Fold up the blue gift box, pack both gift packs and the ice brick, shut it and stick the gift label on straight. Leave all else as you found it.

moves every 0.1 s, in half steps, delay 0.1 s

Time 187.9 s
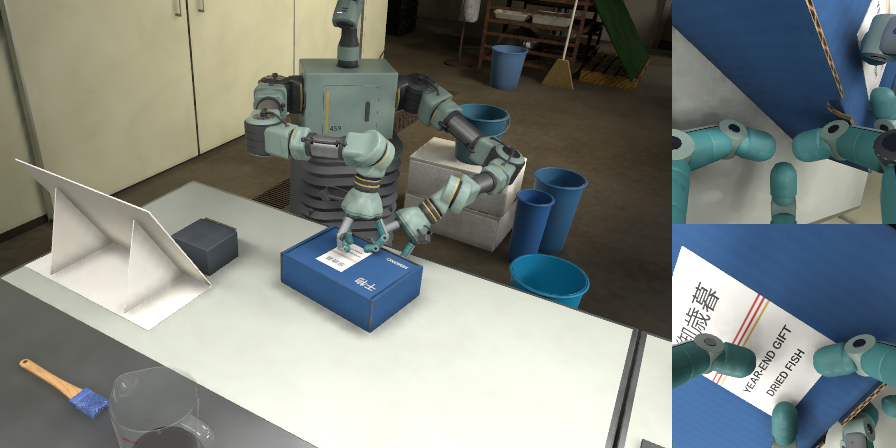C529 R515679540487598484563521575042t500472632i525515633m475515633e460624581 L529688555422559481457426449014t500515633i513493633m487492633e619656622

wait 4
Ri501503502 L498498502
hold
Rm498501501
hold
hold
R492464513 L538484492t500508500i507496500m493497500
R482430524 L576468480t500516500i514492499m486492499
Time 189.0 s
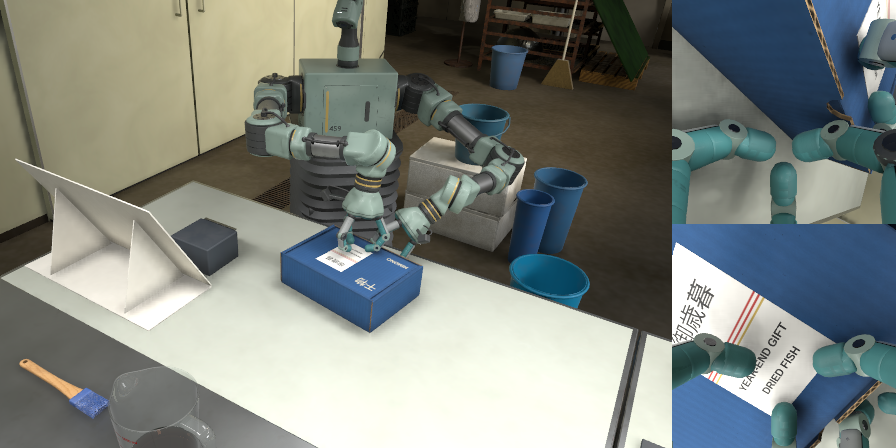C529 R516679541487598484563520575042t500472632i525515633m474515633e460624581 L529689555422559481457426449015t500515633i513493633m487492633e619656622

R459410542i501501500m500500501 L599444461t500516501i514492501m486492501
R439420563i499498499m501499500 L595428450
R421436579m502499499 L584418440
R414446584i499498499 L576420439
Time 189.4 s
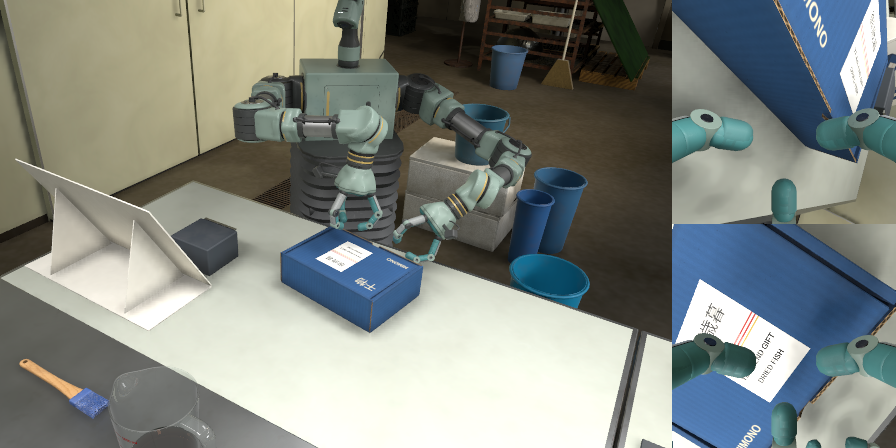C529 R509666548487598484563521575043t500472632i526516634m474515634e453616582 L545680549422559481457426449048t500532634i527485634m473484634e623651623

R412450585 L553442456i501499500
R416456582 L528466478
R440468559
R468482534
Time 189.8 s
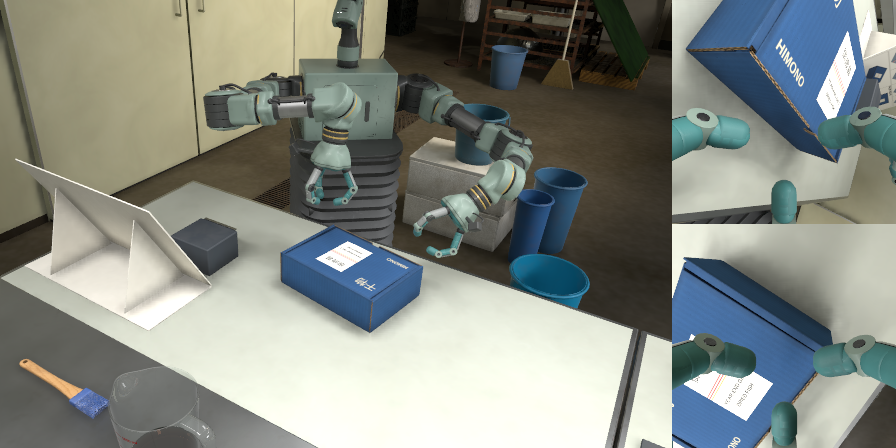C529 R495658562487598484563521575042t500472632i525515633m475515633e436611585 L553671541422559481457426449050t500533634i529484634m472484634e621643620

hold
hold
hold
hold
